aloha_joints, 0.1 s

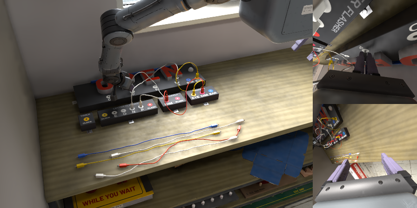R joints -53 50 34 132 -73 -5 -70, 209 -320 240, 13 51 -85, -18 -83 -53, 94. L joints 46 52 -103 58 -3 25 57, 501 389 32, 41 -50 -76, 77 64 0, 11. Torso joints 626. Base. Camera -694 687 897, 74 -27 -62, -34 -94 0
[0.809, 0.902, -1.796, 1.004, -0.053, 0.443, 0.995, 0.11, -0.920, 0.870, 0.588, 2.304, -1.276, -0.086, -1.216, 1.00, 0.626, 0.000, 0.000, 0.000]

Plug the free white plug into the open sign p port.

[0.802, 0.886, -1.798, 0.983, -0.063, 0.445, 0.997, 0.00, -0.922, 0.869, 0.590, 2.304, -1.277, -0.085, -1.217, 1.00, 0.626, 0.000, 0.000, 0.000]
